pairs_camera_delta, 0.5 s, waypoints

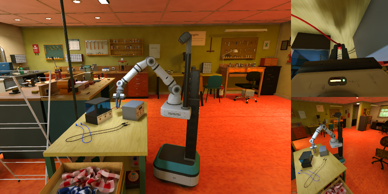R -265 90 1501, -9 95 -29, 98 4 -19, 12. Base. Camera 569, -1 -97 -26

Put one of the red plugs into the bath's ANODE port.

position x=-4 y=-1 z=-80 rotation rx=+3.9 ry=+33.8 rz=+7.6 grip=-12 | base forward=+0 left=+0 turn_left=+0.0
